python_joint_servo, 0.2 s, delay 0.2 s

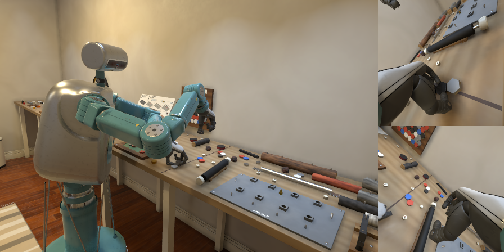R joints 84 50 -46 107 71 -83 19, 582 -222 189, 4 2 -100, 88 48 4, 23, tips 17 21 106, 16 73 107, 6 44 74. L joints 85 -7 -92 94 31 -94 93, 472 -129 3, 5 -1 -100, -99 11 -5, 16, tips 17 -25 107, 17 -67 108, 6 -44 67. Torso joints 180. Base. Camera 199 -1125 446, 30 93 -22, 95 -30 5
right.servo_j([1.468, 0.867, -0.807, 1.862, 1.232, -1.448, 0.332])
right.gripper.move(0.023)
right.move_thumb(0.017, 0.021, 0.106)
right.move_index(0.016, 0.073, 0.107)
right.move_middle(0.006, 0.044, 0.074)
left.servo_j([1.478, -0.118, -1.610, 1.644, 0.537, -1.646, 1.620])
left.gripper.move(0.016)
left.move_thumb(0.017, -0.025, 0.107)
left.move_index(0.017, -0.067, 0.108)
left.move_middle(0.006, -0.044, 0.067)
torso.move(0.180)
base.move(0.000, 0.000, 0.000)

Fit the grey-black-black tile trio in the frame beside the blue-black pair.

right.servo_j([1.470, 0.866, -0.807, 1.862, 1.232, -1.449, 0.333])
right.move_thumb(0.017, 0.020, 0.107)
left.servo_j([1.585, -0.069, -1.529, 1.757, 0.651, -1.697, 1.570])
left.gripper.move(0.001)
left.move_thumb(0.018, -0.035, 0.102)
left.move_index(0.018, -0.056, 0.103)
left.move_middle(0.006, -0.044, 0.064)
